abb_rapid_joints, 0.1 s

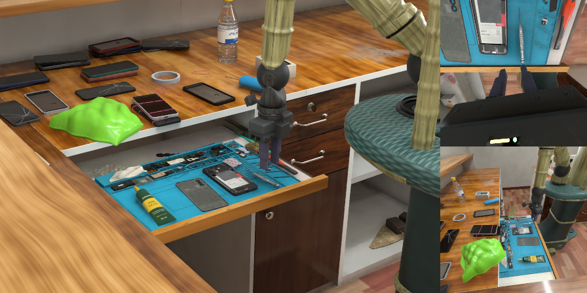R joints -43 44 -1 133 6 3 24, 318 239 82, 0 0 -100, 22 -97 0, 30. Torso joints 614. Camera -934 1242 869, 75 -51 -42, -56 -83 1
MoveAbsJ [-43.3,43.7,-0.5,132.9,6.0,3.5,24.0], vmax, fine, tool0;
g_MoveTo 30.0;
Set_torso [613.6];

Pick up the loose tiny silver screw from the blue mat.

MoveAbsJ [-40.6,42.8,-0.1,136.6,8.0,0.6,25.7], vmax, fine, tool0;
